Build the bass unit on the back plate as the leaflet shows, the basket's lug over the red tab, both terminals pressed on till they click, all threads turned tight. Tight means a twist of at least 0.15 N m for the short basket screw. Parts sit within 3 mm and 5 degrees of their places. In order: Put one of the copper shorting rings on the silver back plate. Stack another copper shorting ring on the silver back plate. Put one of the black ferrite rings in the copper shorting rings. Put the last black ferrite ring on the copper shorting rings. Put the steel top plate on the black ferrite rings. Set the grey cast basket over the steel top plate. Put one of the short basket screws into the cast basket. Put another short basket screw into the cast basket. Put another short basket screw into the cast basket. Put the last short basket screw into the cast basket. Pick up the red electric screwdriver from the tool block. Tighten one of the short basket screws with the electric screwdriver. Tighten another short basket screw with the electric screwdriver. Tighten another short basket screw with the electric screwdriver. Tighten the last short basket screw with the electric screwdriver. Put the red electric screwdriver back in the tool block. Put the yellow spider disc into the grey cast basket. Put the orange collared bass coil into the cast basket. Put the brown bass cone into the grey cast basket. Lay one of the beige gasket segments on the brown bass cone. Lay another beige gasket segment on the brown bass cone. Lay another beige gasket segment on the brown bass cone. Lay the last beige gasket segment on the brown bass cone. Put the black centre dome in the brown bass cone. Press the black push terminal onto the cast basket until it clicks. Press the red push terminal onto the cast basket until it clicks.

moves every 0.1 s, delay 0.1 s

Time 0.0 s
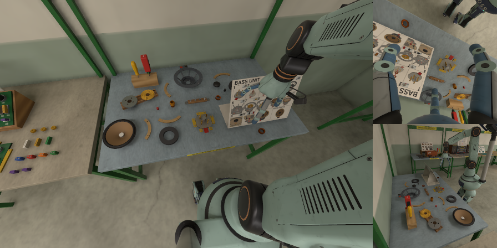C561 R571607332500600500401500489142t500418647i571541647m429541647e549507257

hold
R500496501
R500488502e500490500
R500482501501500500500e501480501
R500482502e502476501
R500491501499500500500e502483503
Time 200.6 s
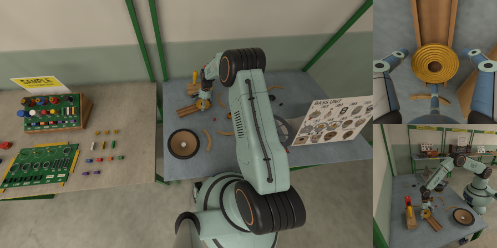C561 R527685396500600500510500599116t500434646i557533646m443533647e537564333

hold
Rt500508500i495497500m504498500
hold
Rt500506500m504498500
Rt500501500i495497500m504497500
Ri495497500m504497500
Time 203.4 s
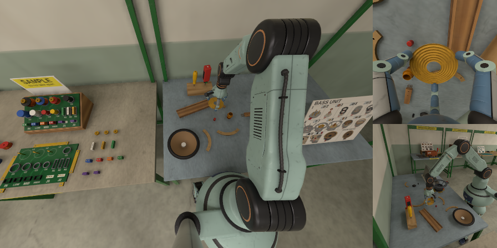C561 R548666383500600501511499599096t500442646i547527647m451528646e548542321

R544485471
R543486472499501500500
R544487471
R545488471499501499500
R545490471
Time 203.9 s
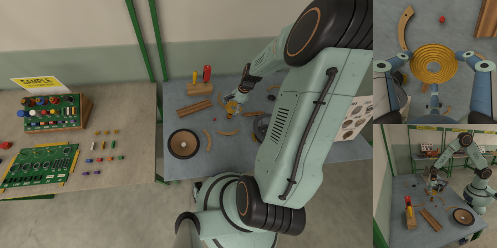C561 R575657365499600501512500599096t500442646i547527647m451528646e562529307

R544491471
R545492470499501500500m508494500
R546493470
R546495471499501499500
R544497471
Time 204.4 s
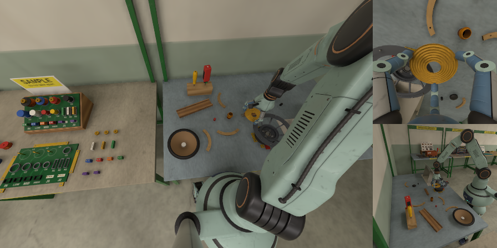C561 R600652349499600500514500599096t500442646i547527647m451527646e573525298

R543501471500501499500
R541505473
R533511479
R523517486
R512525493
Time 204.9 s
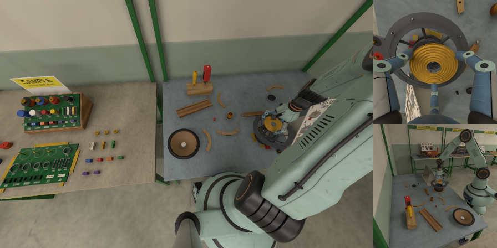C561 R621655336499600500515500599096t500442646i546527647m451527646e584527295

R503531498
R500528500
R500521500
R500511500500501500500
hold
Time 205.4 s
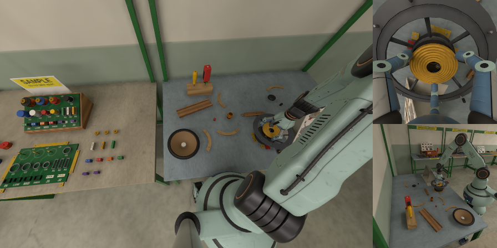C561 R623669334500600500515500599096t500442646i546527647m451527646e589534300

R499500500500500500500
hold
hold
R500502500500502500500
R500504499499504500500
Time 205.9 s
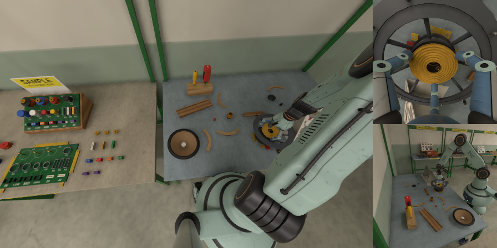C561 R622669334500600500515500599096t500442646i546527647m451527646e589534300

hold
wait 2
Rt500503500i496497500m504498500
Rt500501500i500500501m500500501
Rt500498500i502501500m498501500
Rt500496500i503502500m496502500
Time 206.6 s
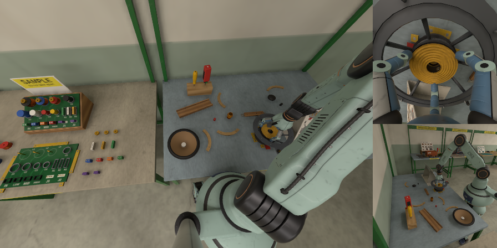C561 R622670334500600499519501598098t500442646i548527647m450528647e590534301

Rt500496500
Ri502501500
Rt500496500
Rt500495500m496503500
Rm495503500
Rt500494500
Rt500494499m494504499
Rt500493499
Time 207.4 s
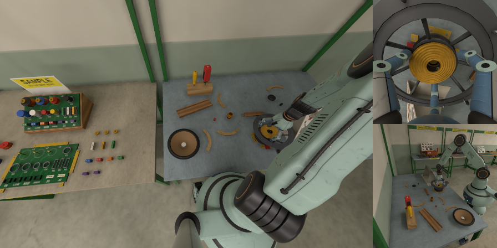C561 R622670334500600499519501598101t500440647i550529647m449528647e589534301

R500500499m493504499
Rt500493499m493505499
Rt500493499
R500502500500501500500m494504499
hold
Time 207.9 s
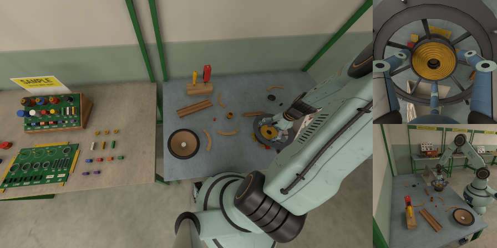C561 R622669334500600499519501598104t500438646i550529647m447529646e589534301

hold
Rm493504500
R500496499
R500486499m493505500
R501476500t500515501i490495500m509496500
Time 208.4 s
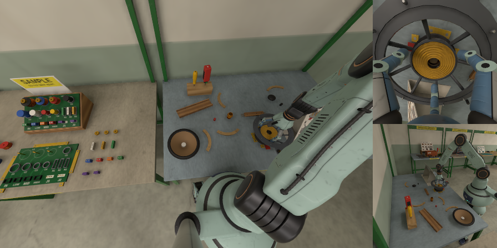C561 R622667334500600499519501598112t500432645i550529647m442532646e588532299

R500469500t500518501m511495500
R496471503i490495500m511495500
R490477508t500506500i490494500m511494500
R480484515500499500500i490494500m511494500
R469489523t500502500i489494499m510494500
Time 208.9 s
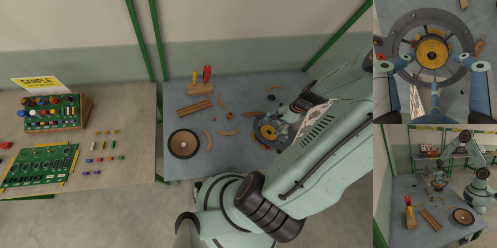C561 R618653338500600499519501598077t500450647i536521647m458524647e580525295

R462493529t500508500i490494499m510494500
R460498531t500512500i495497500m510494500
R459501531501499500500t500512500i496497500m510494500
R459504531t500512500m504497500
R460508531t500505500m504497500
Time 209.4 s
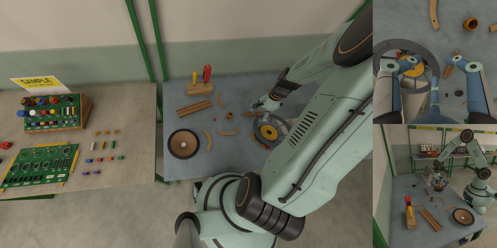C561 R598652352501600499518501598052t500463647i527516647m471517647e572525299

R460512531500499501500t500505500i499500500
R461516530t500505499i493496498m508496498
R463522528501499501500t500513495i483490493m517491493
R470527522t500504499i496497499m505498499
R479531516t500497501i506503502m495503502
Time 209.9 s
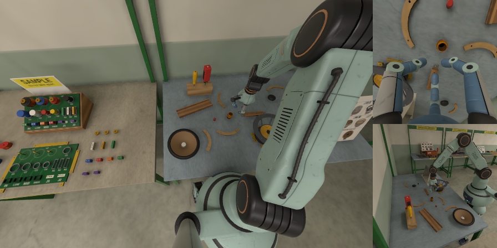C561 R577661368500600499517501599027t500475644i517509643m482510643e563532311

R488529509501500500500
R496523504
R499516500i503502501
hold
hold
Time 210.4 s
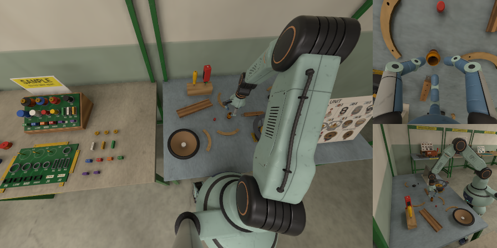C561 R572673371500600500517500599043t500470646i526514647m474515647e561541320

hold
hold
R500508498
R500515496
R500515497
R500511499
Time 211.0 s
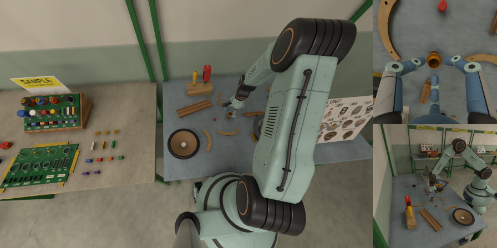C561 R572677370500600500517500599044t500470646i526515647m474515647e562544321

R500506500
hold
hold
Rt500504500i495498500m504497500
hold
Rt500504500i495497500m504497500
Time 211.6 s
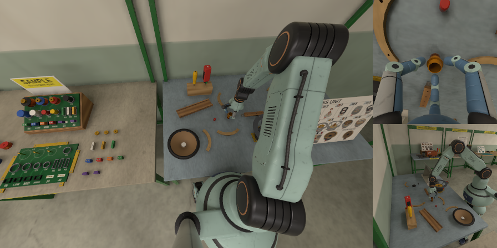C561 R572679370500600500517500599040t500472646i524514647m476514647e562545322

Rt500504500i495497500m504498500
Rt500504500i495497500m504498500
Rt500504500i495497500m504498500
Rt500504501i495497500m504498500
Rt500504501i497498500m505498500
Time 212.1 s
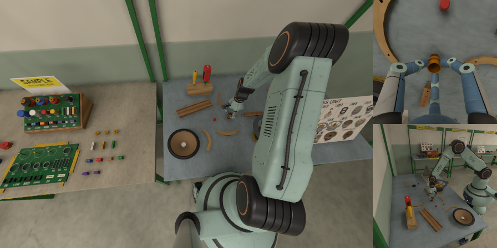C561 R572679370500600500517500599027t500477646i518510647m481511647e562545322

Rt500502499i496497498m504498498
Rt500505497i491495495m508495496
Rt500506496m508495495
hold
hold
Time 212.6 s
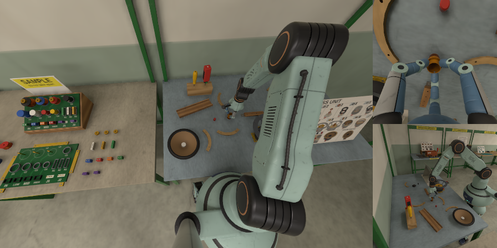C561 R572679370500600500517500599025t500478646i516509647m482510646e562545322

Rm507496497
Rt500505498
R500498500
R500494500
R501486499
R503477497
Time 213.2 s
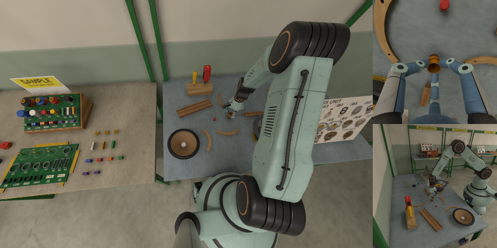C561 R572677370500600500517500599025t500478646i516509647m482510646e562543321

R509468494
R516462488
R523460483
R527463480
R531466478
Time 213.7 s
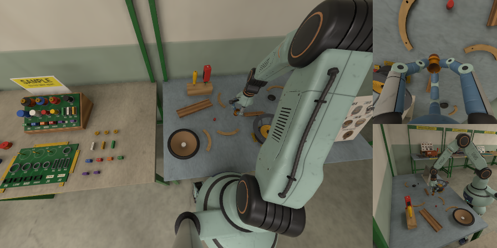C561 R579660365500600501517499599025t500478646i516509647m482510646e564532310

R533470476
R535474475
R537477473
R538480472
R539485471
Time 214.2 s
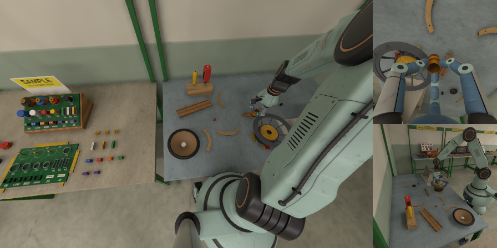C561 R600643350500600501517499599025t500478646i516509647m482510646e570521293

R539492472
R539500472
R533509476
R524519482
R515528489
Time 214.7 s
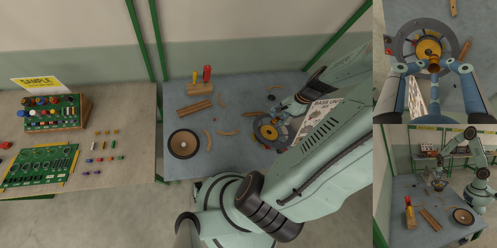C561 R619643336500600500516500599025t500478646i516509647m482510646e578521289

R508535495
R503535498
R500529499
R500520500
R500513500
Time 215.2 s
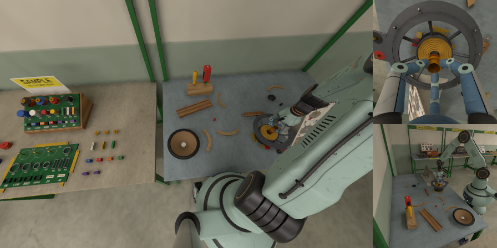C561 R622660334500600500517500599025t500478646i516509647m482510646e586529296

R500507500
hold
hold
Rt500506498m506495497
hold
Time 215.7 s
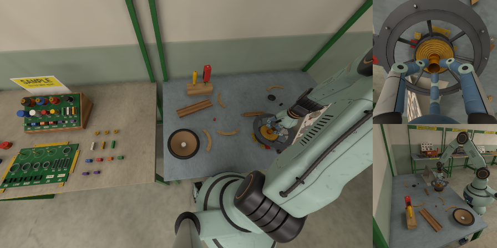C561 R622662334501600500517500599025t500478646i516509647m482510646e586530297

R500500501
R500500501501500501500
hold
R501500500
hold
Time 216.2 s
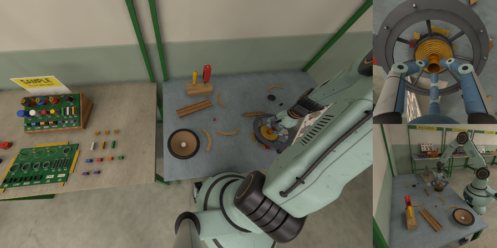C561 R623662334500600501517499599025t500478646i516509647m482509646e587530297

hold
hold
R499502500
R499504500
R500505500
R500505500
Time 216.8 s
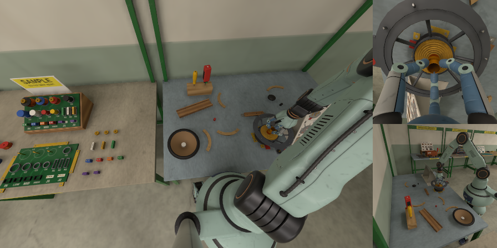C561 R622664334500600501517499599025t500478646i516509647m482509646e587530298

R500505500
R500505500
R500505500
R500506500
R500506500
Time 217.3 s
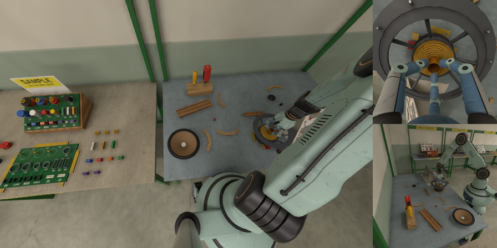C561 R622667334500600501517499599025t500478646i516509647m482509646e588532299

R500505500
R500505500
R500506500
R500506501i493496496m507497497
R500505501
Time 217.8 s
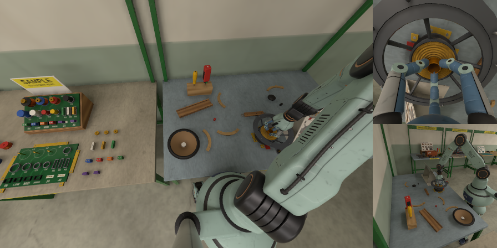C561 R622670334500600501517499599025t500478646i516509646m482509646e590534301

R500504500
R500500500
hold
hold
hold
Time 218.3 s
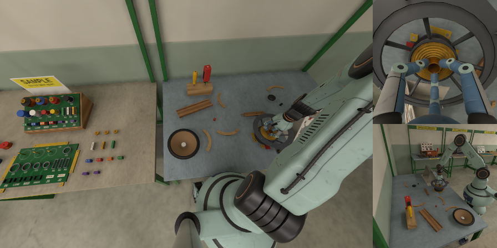C561 R622670334500600501517499599025t500478646i516509646m482510646e590534301

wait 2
Ri493496497
Rt500503499i497498499m503498499
Rt500499500i501500500m499500500
Rt500497500i502501500m498501500
Rt500496500i503502500m497502500
hold
Rt500499500i504502500
Ri503502500m499501500
Rm499501500
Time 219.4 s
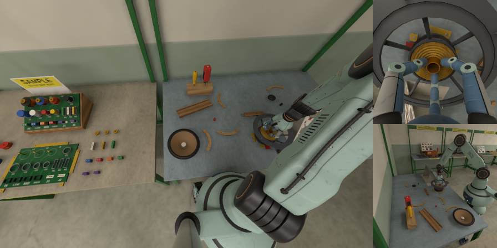C561 R622670334500600501517499599034t500474646i521512647m478512646e590534301

hold
Ri501501500
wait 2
R500489500
R500476500t500496500i504502500m496502500
R500465500
R500461500i503502500m497502500
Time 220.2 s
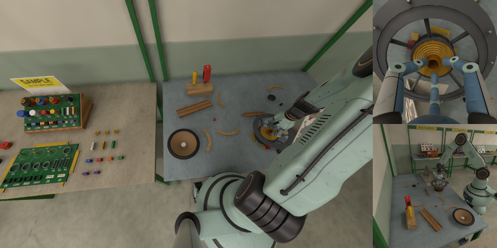C561 R622665334500600501517499599037t500474646i523513647m477513646e588531298

R500466500
R500477500499500501500
R500489500
R500497500
hold
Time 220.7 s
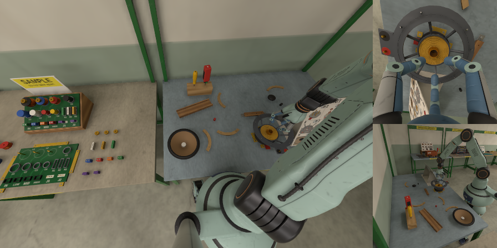C561 R622650334499600500517500599044t500470646i526515647m474515646e582524291

hold
B498502500
B491507500
B482514500
B473521500
B465526500
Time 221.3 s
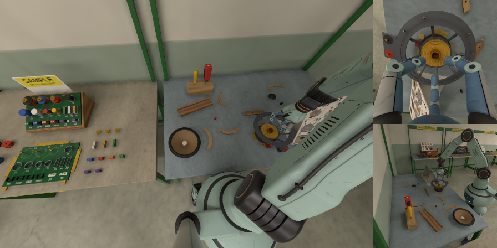C562 R622651334499600500517500599044t500470646i526515647m474515646e581524290

B460530500
B458532500
B458533500
B459532500
B463528500
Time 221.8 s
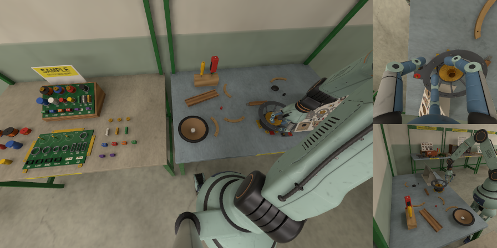C561 R622650334499600500517500599044t500470646i526515647m474515646e581524289

B469523500
B476518500
B486511500
B495504500
hold
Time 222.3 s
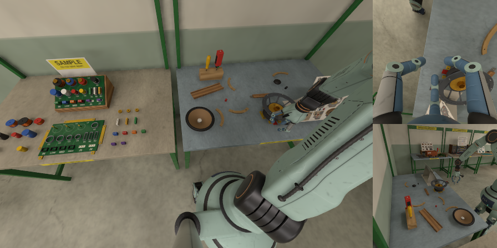C561 R623650335499600501517500599044t500470646i526515647m474515646e583524292

hold
hold
hold
hold
hold
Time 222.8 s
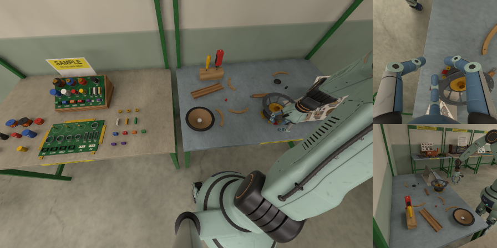C561 R622650334499600500517500599044t500470646i526515647m474515646e582524292

R499500501
R490501502498497500500
R478503503496493500500
R465504506493488501500
R455504508491484501500
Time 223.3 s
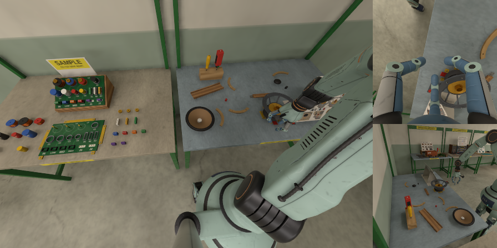C561 R616651335499600496509504599044t500470646i526515647m474515646e578524294

R450504509489481500500
R448503508488480499500
R447503508488478498500
R447504509487477497500
R447504509487477496500
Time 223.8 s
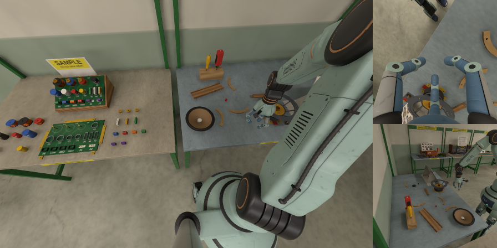C561 R588653339507597475472526593044t500470646i526515647m474515646e563526304

R447504509487476495500
R447504509488476493500
R446504508488475492500
R446505508489475491500
R447505508490475490500
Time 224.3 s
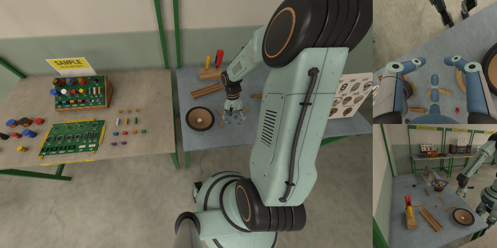C561 R559655343535586463441551562044t500470646i526515647m474515646e540534313

R446505507491475489500
R446506507493475488500
R446507507494475488500
R447507506495476487500
R448508506496476487500
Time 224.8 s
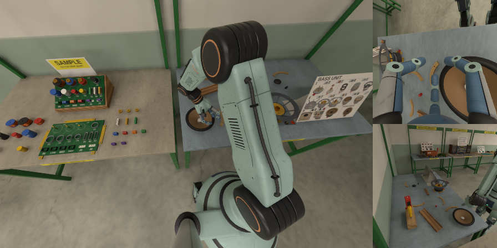C561 R531657347568569476434572522044t500470646i526515647m474515646e512547316

R448509506498476487500
R448511506499478488500
R448512505500479488500
R451515505501480489500
R457519505502482491500
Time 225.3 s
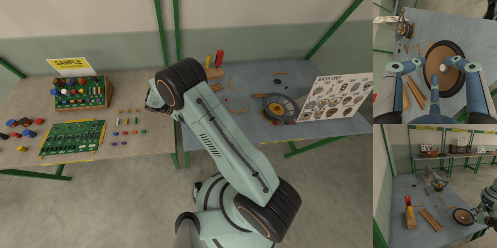C561 R502662351586550508450587495044t500470646i526515647m474515646e487566309

R470522504502487493500
R483523502501491495500
R493522501
R499519501500498500500
R501511500
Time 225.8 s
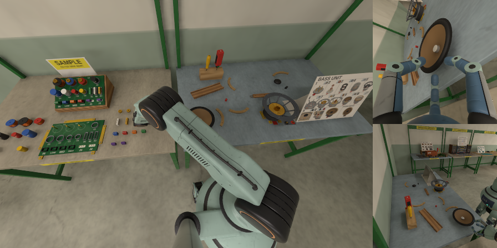C561 R491674353588541524461591489044t500470646i526515647m474515646e479580307

hold
R500501500
hold
R501501500
R508504501
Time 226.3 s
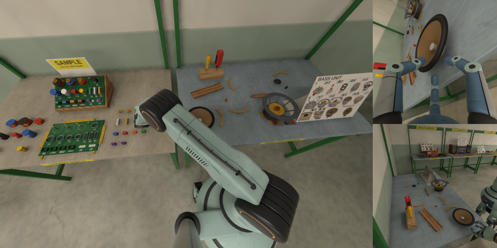C561 R491676353588541525461591489044t500470646i526515647m474515646e479581307

R515507502
R517508503
R516507503
R512506503
R509504502
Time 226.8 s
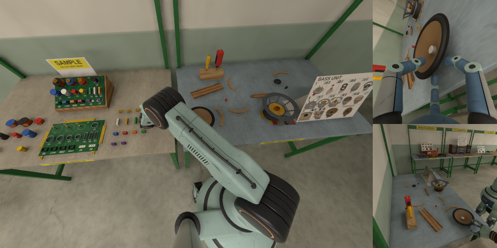C561 R498679354588541525461591489044t500470646i526515647m474515646e482581310

hold
R501501500
hold
Rt500504500i496497500m504498500
hold
Rt500504500i496497500m504498500
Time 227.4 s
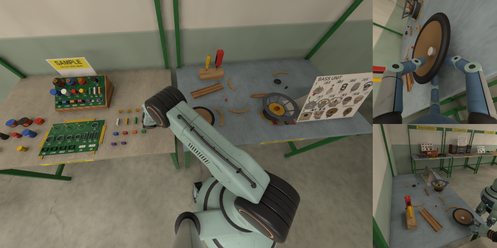C561 R500680355588541525460591489040t500472646i525514647m476514646e482581311

Rt500504500i495498500m504498500
Rt500504500i495498500m504498500
Rt500504500i495498500m504498500
Rt500504500i495497500m504498500
Rt500504500i496497500m504498500
